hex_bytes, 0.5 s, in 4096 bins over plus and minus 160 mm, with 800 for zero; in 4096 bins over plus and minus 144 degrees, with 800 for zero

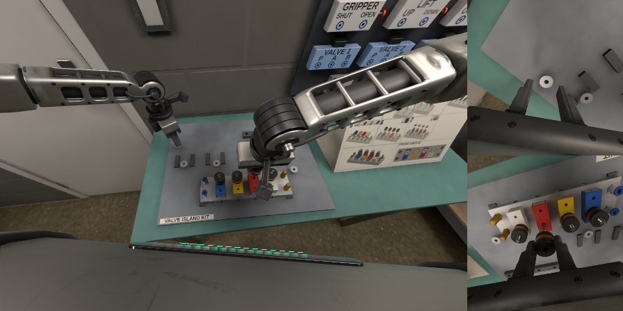R 63 370 201, -1 98 20, -100 0 -8, 30. L -215 446 360, 0 100 0, 57 0 -82, 41. Base. Head 4 57. Camera 1329, 0 84 54, 100 0 0

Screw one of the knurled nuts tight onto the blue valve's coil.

8317FF8ED800800800D097F7822981800800800A0A800800800800800
